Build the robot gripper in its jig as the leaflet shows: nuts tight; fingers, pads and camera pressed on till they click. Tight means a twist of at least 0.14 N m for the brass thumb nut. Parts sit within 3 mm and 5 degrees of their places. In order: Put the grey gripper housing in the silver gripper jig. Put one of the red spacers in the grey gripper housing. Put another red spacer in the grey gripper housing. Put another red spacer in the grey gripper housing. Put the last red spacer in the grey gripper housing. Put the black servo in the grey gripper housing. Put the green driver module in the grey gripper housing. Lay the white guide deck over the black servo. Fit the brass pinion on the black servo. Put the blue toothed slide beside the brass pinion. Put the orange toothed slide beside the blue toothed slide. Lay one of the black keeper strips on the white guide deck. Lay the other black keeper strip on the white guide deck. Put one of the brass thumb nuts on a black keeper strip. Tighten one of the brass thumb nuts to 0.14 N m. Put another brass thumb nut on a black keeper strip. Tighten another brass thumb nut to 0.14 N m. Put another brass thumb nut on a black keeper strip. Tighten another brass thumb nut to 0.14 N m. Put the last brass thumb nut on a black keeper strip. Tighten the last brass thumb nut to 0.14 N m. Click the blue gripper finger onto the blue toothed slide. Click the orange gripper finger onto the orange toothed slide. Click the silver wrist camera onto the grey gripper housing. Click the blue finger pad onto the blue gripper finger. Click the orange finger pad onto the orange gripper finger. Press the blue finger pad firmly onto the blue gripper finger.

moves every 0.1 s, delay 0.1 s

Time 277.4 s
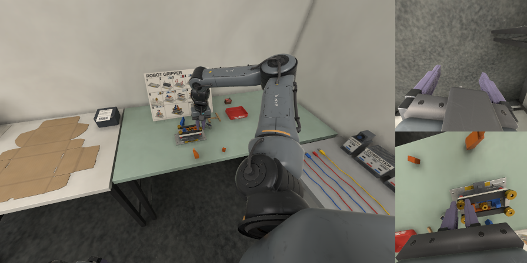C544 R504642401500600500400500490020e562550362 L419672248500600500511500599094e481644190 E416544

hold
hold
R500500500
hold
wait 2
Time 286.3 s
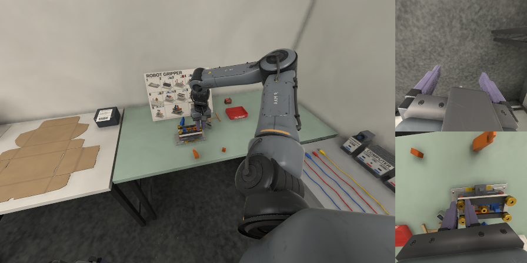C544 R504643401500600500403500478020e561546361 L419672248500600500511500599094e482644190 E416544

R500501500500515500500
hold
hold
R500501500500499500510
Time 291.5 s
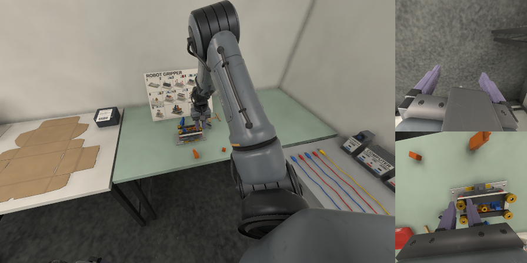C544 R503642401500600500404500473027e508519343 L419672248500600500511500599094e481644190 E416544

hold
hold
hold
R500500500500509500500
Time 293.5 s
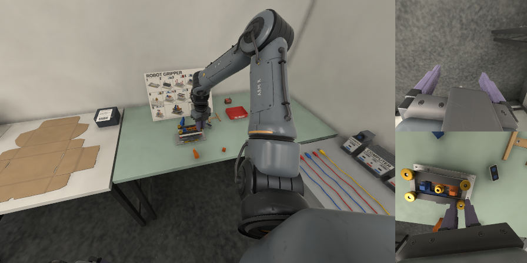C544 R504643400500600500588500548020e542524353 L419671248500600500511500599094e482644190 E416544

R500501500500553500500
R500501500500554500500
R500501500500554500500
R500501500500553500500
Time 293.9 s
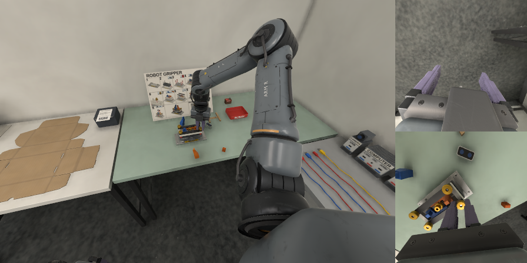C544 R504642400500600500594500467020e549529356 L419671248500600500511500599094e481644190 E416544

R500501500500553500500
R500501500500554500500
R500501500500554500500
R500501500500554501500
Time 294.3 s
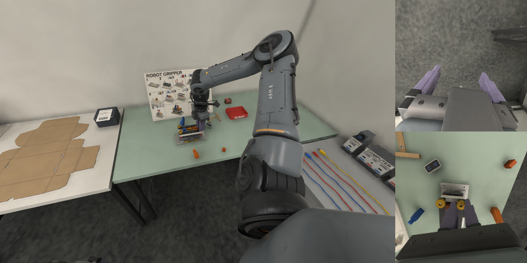C544 R504642401500600500539500408020e554535358 L419671248500600500511500599094e481644190 E416544

R500501500500554501500
R500501500500554500500
R500501500500553500500
R500501500500553500500
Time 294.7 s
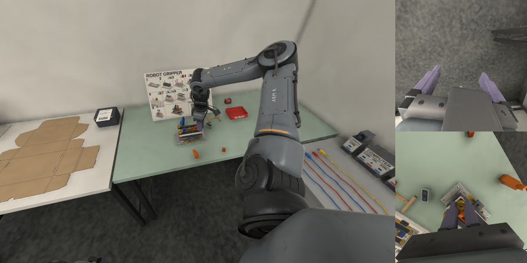C544 R504642401500600500458500409020e558541360 L419671248500600500511500599094e481644190 E416544

R500501500500554500500
R500501500500554500500
R500501500500554501500
R500501500500545501500
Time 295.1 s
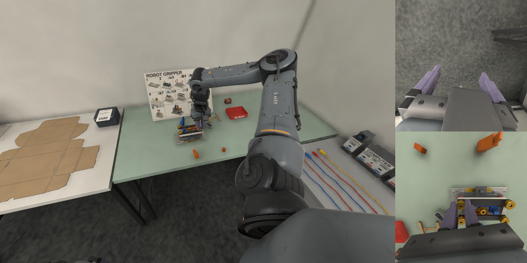C544 R504642401500600500405500469020e560546361 L419671248500600500511500599094e481644190 E416544

R500501500500524500500
R500501500500508500500
hold
R500500500500499500500
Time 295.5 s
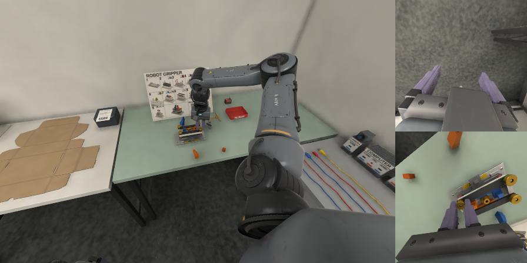C544 R504643401500600500401500511020e562548361 L419671248500600500511500599094e481644190 E416544

hold
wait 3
R500500500500500500510
R500500500500500500508
hold
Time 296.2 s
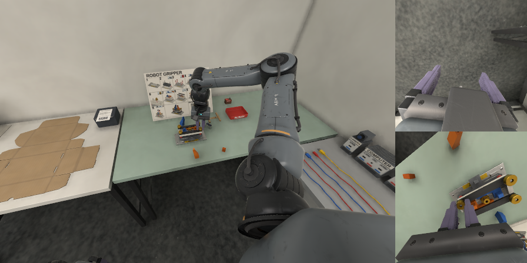C544 R504643401500600500401500510020e561548362 L419671248500600500511500599094e481644190 E416544

hold
hold
hold
R500500500500493500500
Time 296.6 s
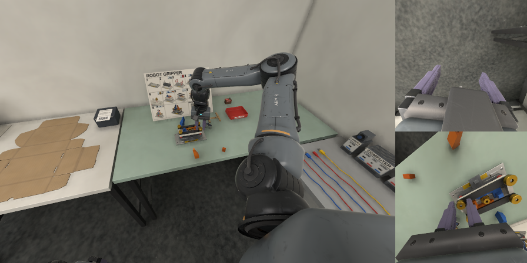C544 R504643401500600500401500510028e561548362 L419671248500600500511500599094e481644190 E416544

R500499500500473500500
R499498500500456500500
R499499500500450500500
R499501500500455500500
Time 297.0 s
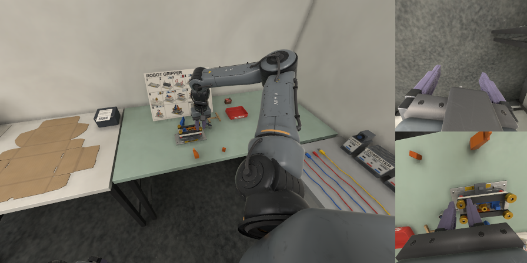C544 R503642401500600500407500463028e561546361 L419671248500600500511500599094e481644190 E416544

R500501499500475500500
R500500499500492500500
R501500500
hold
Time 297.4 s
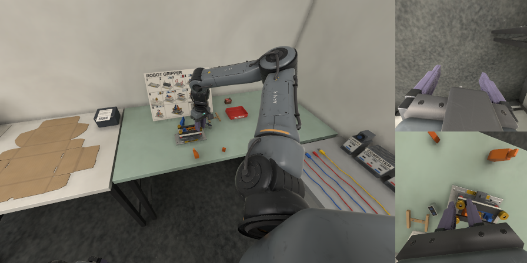C544 R503642401500600500424500435028e560544361 L419671248500600500511500599094e481644190 E416544

R500500500500501500473
hold
hold
hold
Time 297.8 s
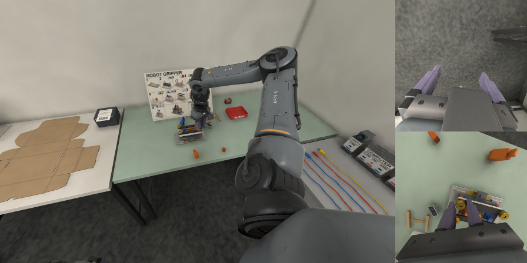C544 R503642401500600500424500436024e560544361 L419671248500600500511500599094e481644190 E416544

hold
hold
R500500500500503500500
R500500500500514500500
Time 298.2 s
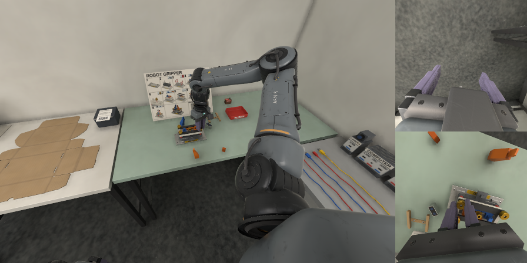C544 R503642401500600500423500436020e560544361 L419671248500600500511500599094e481644190 E416544

R500501500500524500500
R500501500500527500500
R500501500500527500500
R500500500500527500500
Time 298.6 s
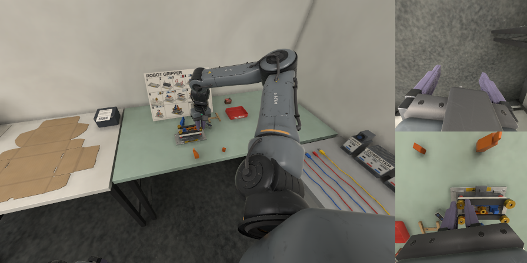C544 R504642401500600500406500465020e560546361 L419671248500600500511500599094e481644190 E416544

R500500500500524500500
R500500500500514500500
hold
hold
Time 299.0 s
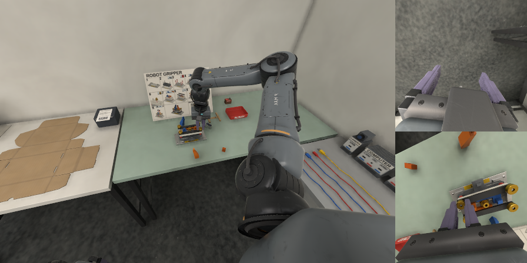C544 R504642401500600500400500492020e561548361 L419671248500600500511500599094e481644190 E416544

R499500500500500500510
hold
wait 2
R500500500
hold
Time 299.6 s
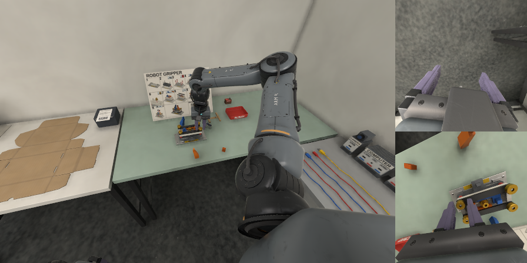C544 R503642401500600500400500493030e561548361 L419671248500600500511500599094e481644190 E416544

R500497500
R499487501500499500500
R495479506500495500500
R484481518500486500500e479491503
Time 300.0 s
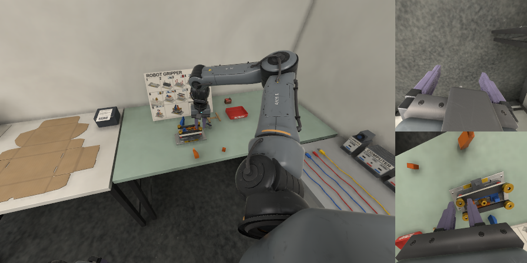C544 R503638401500600500400500491030e561547361 L419671248500600500511500599094e481644190 E416544

R475487527500479500500e465497508
R474493527500479500500e464506510
R476498524500481500500
R479500523500481500500
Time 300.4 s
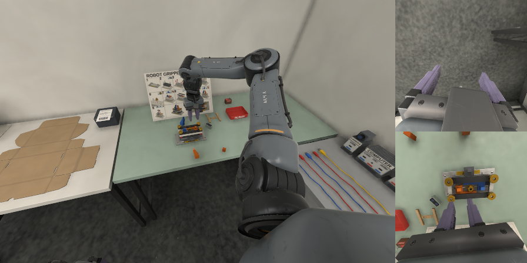C544 R493633412500600500407500463030e549546364 L419671248500600500511500599094e482644190 E416544

R482501521500483500500
R483501519501485500500
R483501518501486500500
R483502518500486500500e461491494
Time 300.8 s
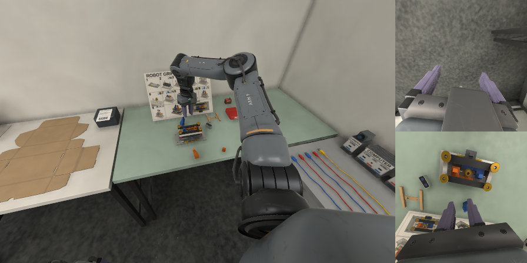C544 R485634421500600500420499440030e534550366 L419671248500600500511500599094e481644190 E416544

R481507520500484499500e456493491
R479511521501482500500e456501492
R485515515501487500500e471506495
R494515508500494500500
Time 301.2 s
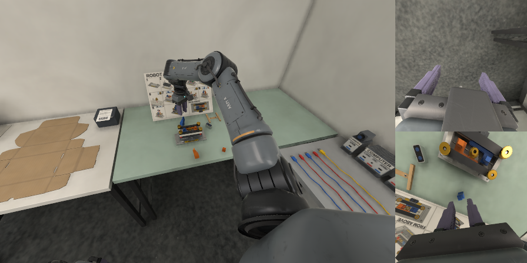C544 R476637430500600500437500422030e515548363 L418671248500600500511500599094e481644190 E416544

R499511503500498500500
hold
R500500501
hold
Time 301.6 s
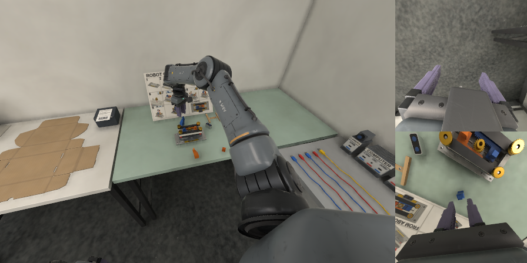C544 R475641431500600499440500420030e511551363 L419671248500600500511500599094e481644190 E416544

hold
R501501500500500500507
hold
R500500500
hold
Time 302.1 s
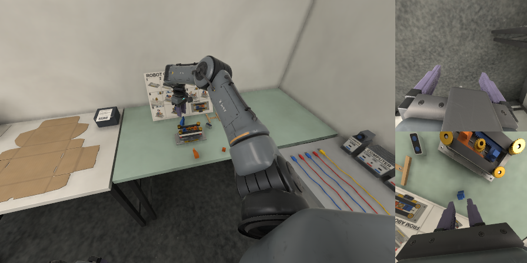C544 R475641431500600500440500420030e511551363 L419671248500600500511500599094e481644190 E416544

hold
hold
hold
R500508500
R499518501501499500500
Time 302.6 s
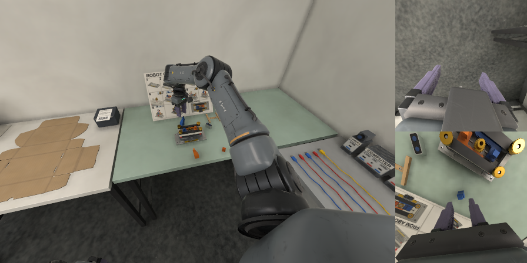C544 R475641431500600500440500420037e511551363 L419671248500600500511500599094e481644190 E416544

R500523501
R500523500500499500500
R499523500
R499522500
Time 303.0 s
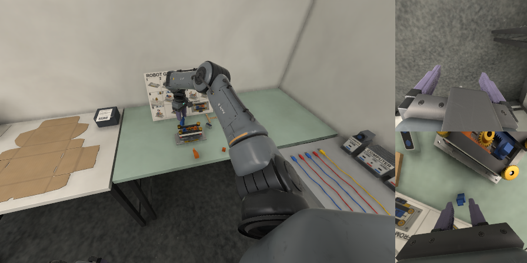C544 R475650431501600500441500420037e511555364 L419671248500600500511500599094e481644190 E416544

R500520500
R500518500
R500511500
hold
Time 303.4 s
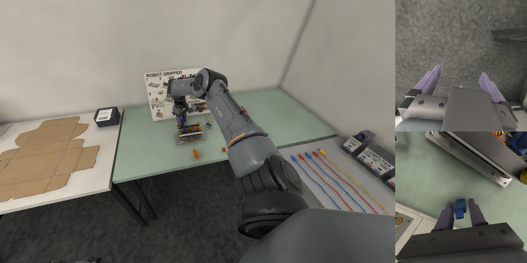C544 R475659431501600500441500419037e510561365 L419671248500600500511500599094e481644190 E416544

R500500501
hold
hold
R500500500500500500464
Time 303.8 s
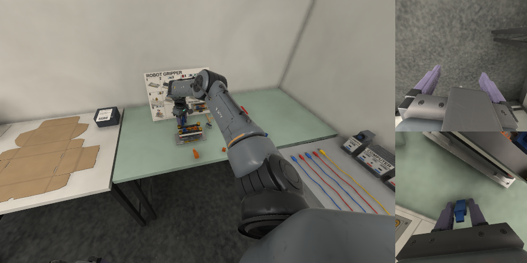C544 R475660432500600500441500419037e510561365 L419671248500600500511500599094e481644190 E416544

hold
hold
hold
hold
hold
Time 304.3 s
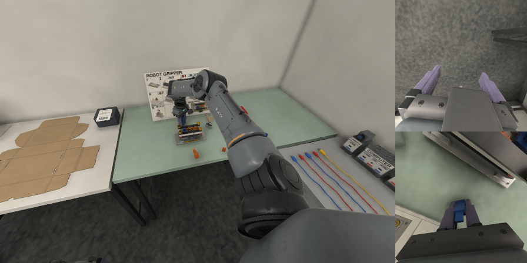C544 R475660432500600500441500419022e510561365 L419671248500600500511500599094e481644190 E416544

R500499499
R501491496500497500500
R502480492500492501500
R503471485500487500500
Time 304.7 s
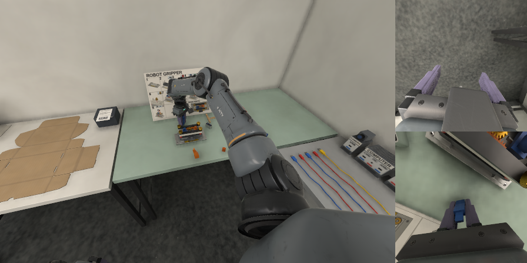C544 R475657430500600500444500417022e511560365 L419671248500600500511500599094e481644190 E416544

R505467478500482499500
R506466473499479500500e527469497
R507466470499476500500e529471495
R507468467500473499500
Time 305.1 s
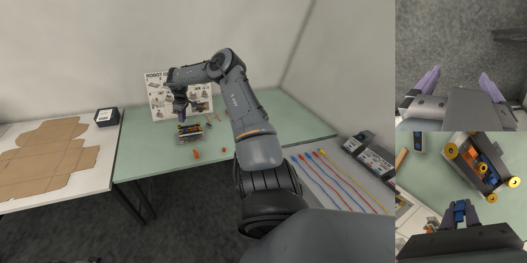C544 R477643420499600500470500405022e522546364 L419671248500600500511500599094e482644190 E416544

R509480462500470499500
R510494460499468499500
R507506470499476499500
R504511484500487500500
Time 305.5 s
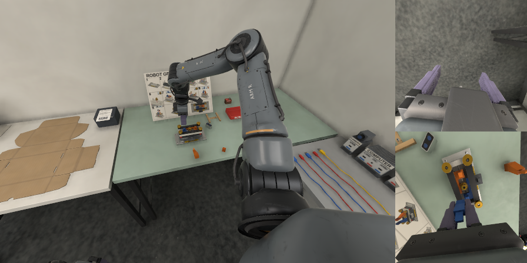C544 R481636404500600501515501401022e534534360 L419671248500600500511500599094e481644190 E416544

R501508494500494500500
R500502498
hold
hold
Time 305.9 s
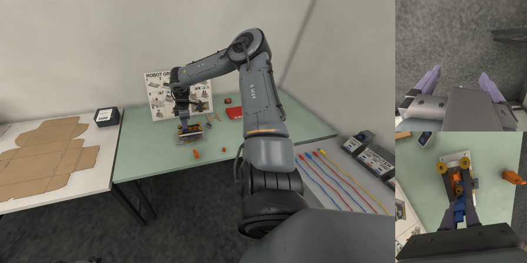C544 R482639401500600501523501403022e536534360 L419671248500600500511500599094e481644190 E416544

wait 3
R500501501
R500503501
R499504500
R499504500
R500504500
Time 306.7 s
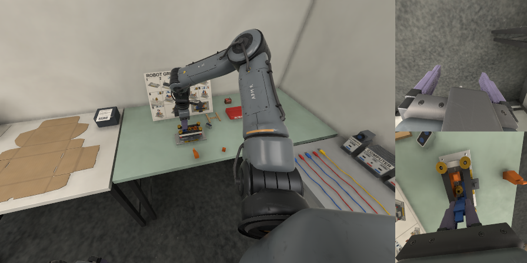C544 R481640401500600500523500403022e535534360 L419671248500600500511500599094e481644190 E416544

R500505500
R500505500
R500505500
R500505500
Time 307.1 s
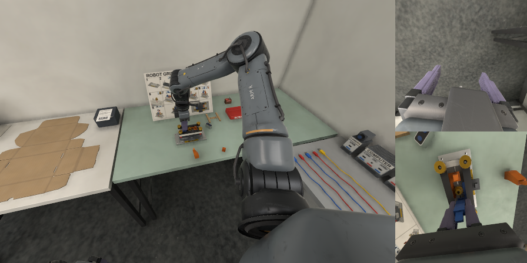C544 R481642401500600501523501403022e535536361 L419671248500600500511500599094e481644190 E416544

R500505500
R500503500
hold
hold
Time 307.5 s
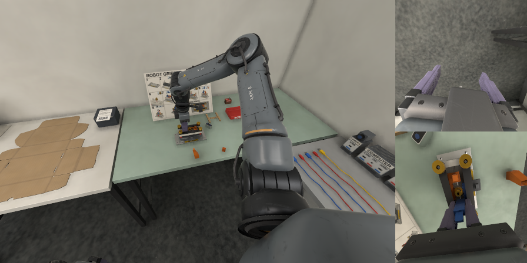C544 R481644401500600500523501403022e535537361 L419671248500600500511500599094e481644190 E416544

R501503500
R501506499
R501508498
R502510497
R502511497
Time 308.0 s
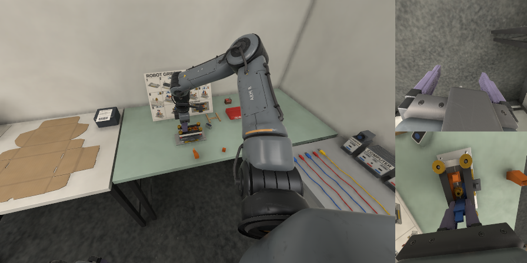C544 R481644401500600501523501403022e535537361 L419671248500600500511500599094e481644190 E416544

R501509498
R501506499
R500502500
R500499500
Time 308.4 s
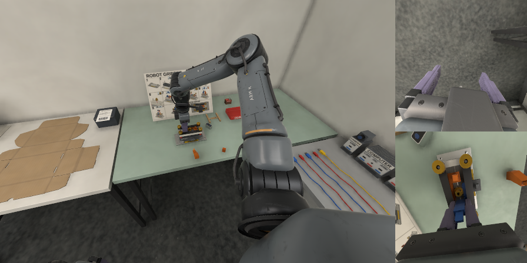C544 R481644401500600500523500403022e535537361 L419671248500600500511500599094e481644190 E416544

R500498500
hold
R500498500
hold
hold
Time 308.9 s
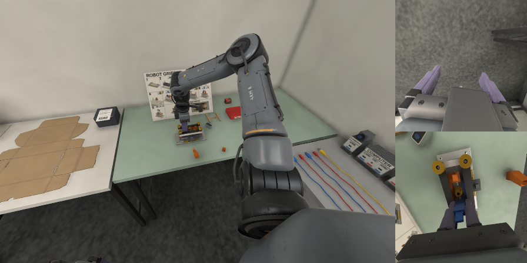C544 R481644401500600501523501403022e535537361 L419671248500600500511500599094e481644190 E416544

hold
R500500500
hold
hold
hold
R500500500500500500510
R500500500500500500506
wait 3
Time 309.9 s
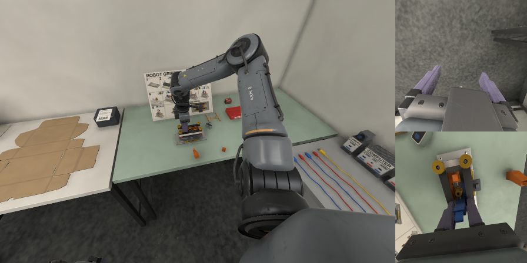C544 R481644401500600501523501403028e535537361 L419671248500600500511500599094e481644190 E416544

hold
R500496500
R500487500
R500478501
R500471501
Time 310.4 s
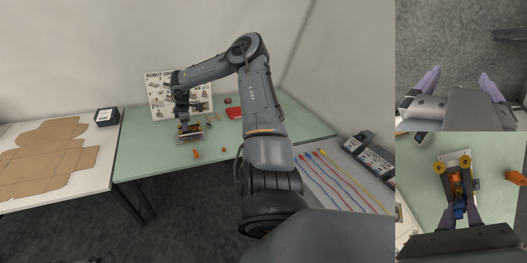C544 R482641401500600501523501403028e536536361 L419671248500600500511500599094e481644190 E416544

R500467500
R500468499
R500472500
R500479500
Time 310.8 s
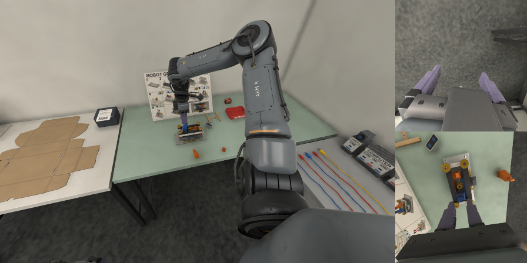C544 R482628401500600501523501403028e537529356 L419671248500600500511500599094e481644190 E416544

R500487500
R500494500
hold
hold
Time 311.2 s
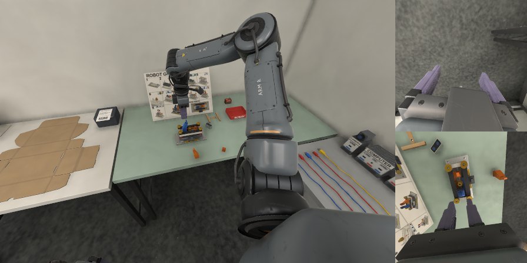C544 R481621401500600501523501403028e537525354 L419671248500600500511500599094e481644190 E416544

hold
B497507500
B490519500
B484531500
B481537500
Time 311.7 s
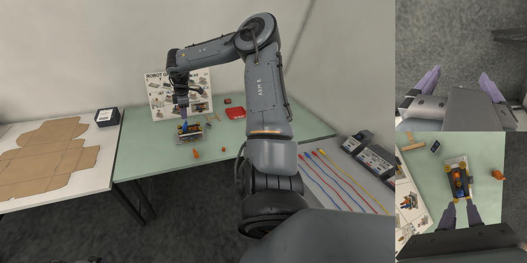C544 R484620403500600501523501403028e540525354 L422670249500600500510500599094e486643190 E416544

B483533500
B489522500
hold
hold
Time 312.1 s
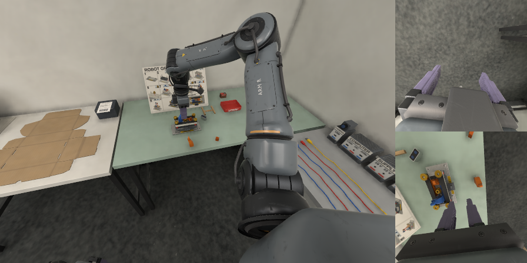C544 R481621404500600500523500403028e536524359 L419670250500600500510500599094e482643194 E416544

hold
hold
hold
hold
